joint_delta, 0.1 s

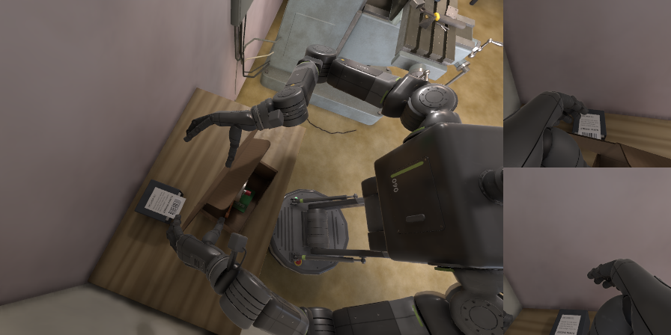R joints 66 43 -55 118 28 -70 106, 557 -101 343, 46 61 -64, 87 -45 20, 96, tips 15 -12 123, 21 106 124, 4 106 125, -13 107 122, -28 104 102. L joints 48 18 -21 99 46 -80 51, 568 66 287, 3 -68 -73, -100 -3 -1, 90, tips 15 6 124, 21 -99 125, 4 -99 125, -12 -100 121, -27 -99 105. Torso joints 337. Base. Camera 493 125 869, -8 -33 -94, -99 -4 10

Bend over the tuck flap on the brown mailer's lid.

R532420465496445419550500t500500500i500500500m500500500l500500500 L521471490428503535471500t500500500i500499500m500500500r500500500l500500500 T498
